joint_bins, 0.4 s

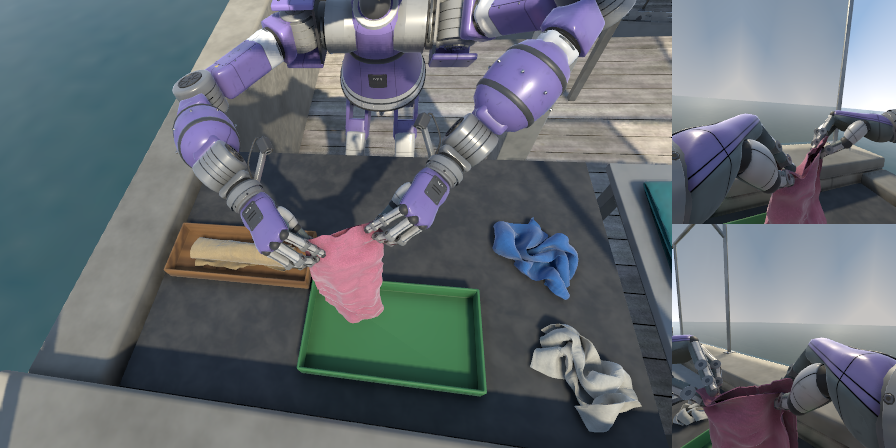R joints 115 41 -75 79 107 -32 13, 674 -50 1116, 11 70 -71, 86 28 42, 0, tips 14 40 125, 20 51 126, 4 51 125, -12 47 122. L joints 162 36 -145 108 153 19 13, 620 44 1115, 29 -71 -64, -91 0 -42, 0, tips 14 -39 125, 23 -50 126, 5 -50 126, -13 -47 121. Torso joints 398. Base. Camera 934 79 1647, -51 -16 -85, -14 98 -11

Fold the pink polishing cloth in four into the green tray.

115 115 143 106 146 113 89 0 128 128 128 128 128 128 128 128 128 128 128 128 120 127 128 130 125 136 126 0 128 128 128 128 128 128 128 128 128 128 128 128 128 128 128 128
